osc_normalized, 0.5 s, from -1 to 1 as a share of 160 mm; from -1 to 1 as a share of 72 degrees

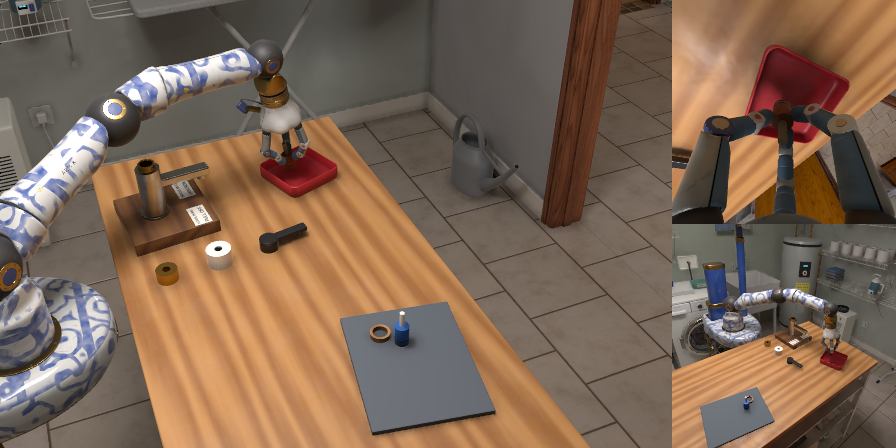R 676 297 915, 18 9 -98, 96 21 19, 19, tips 0 -22 145, 20 5 145, -8 7 144. Base. Camera 238 -1134 1847, 28 75 -60, 93 -38 -3

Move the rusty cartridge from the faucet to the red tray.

[0.027, 0.004, -0.194, 0.000, 0.000, 0.000, 0.95, 0.000, 0.000, 0.000, 0.000, 0.000, 0.000, 0.000, 0.000, 0.000, 0.000, 0.000, 0.000]
